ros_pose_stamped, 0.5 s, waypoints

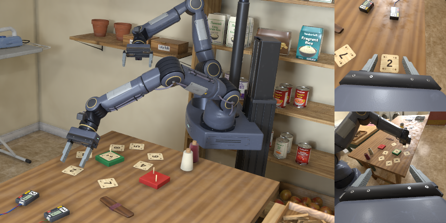R 431 -24 288, 6 89 -46, 99 -9 -5, 110. L 656 491 39, 33 62 -71, 88 -47 0, 71. Camera 469 1885 738, -10 -94 -33, -99 8 7
right_pose: {position: {x: 0.4308, y: -0.0237, z: 0.2876}, orientation: {x: -0.640, y: -0.566, z: -0.371, w: 0.364}}
right_gripper: {position: 0.1100}
left_pose: {position: {x: 0.6556, y: 0.4915, z: 0.0388}, orientation: {x: -0.792, y: -0.478, z: -0.324, w: 0.196}}
left_gripper: {position: 0.0707}

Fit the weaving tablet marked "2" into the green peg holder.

right_pose: {position: {x: 0.4309, y: -0.0237, z: 0.2876}, orientation: {x: -0.640, y: -0.566, z: -0.371, w: 0.364}}
left_pose: {position: {x: 0.6564, y: 0.4904, z: 0.0145}, orientation: {x: -0.792, y: -0.478, z: -0.324, w: 0.196}}
left_gripper: {position: 0.0677}
